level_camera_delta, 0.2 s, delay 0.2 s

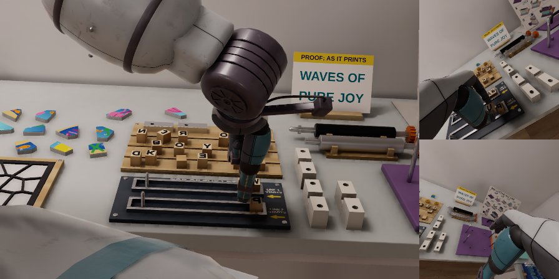R 384 189 652, 0 100 0, 37 0 93, 119, tips 21 -14 152, 30 130 154, 6 130 155. L 75 442 739, 0 100 0, -1 0 -100, 6, tips 21 -40 153, 24 -77 154, 9 -56 78. Camera 502, 2 45 90, 100 -5 0

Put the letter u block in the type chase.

R500500500500500500500 L501507500500497500494t501489497i501509497m500500500
